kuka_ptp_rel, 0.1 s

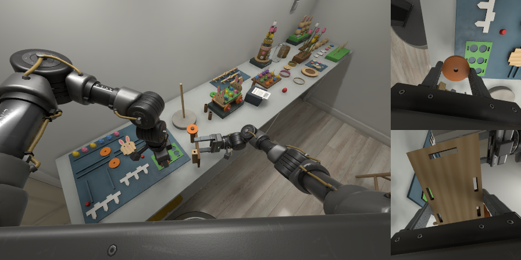R joints 37 18 -50 53 -64 44 89, 488 -21 118, -8 100 0, -1 0 100, 99. L joints 91 16 -112 121 -71 -11 127, 395 124 174, 0 0 -100, 91 41 0, 55. Torso joints 813. Base. Camera 124 -3 749, 59 -2 -81, -3 -100 0

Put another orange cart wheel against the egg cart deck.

R: PTP_REL {A1 0.02, A2 0.01, A3 -0.07, A4 -0.08, A5 -0.01, A6 0.11, A7 -0.07}
R: GRIP(89.5)
L: PTP_REL {A1 1.21, A2 -3.53, A3 0.63, A4 -3.13, A5 0.29, A6 2.39, A7 -2.93}
L: GRIP(45.6)
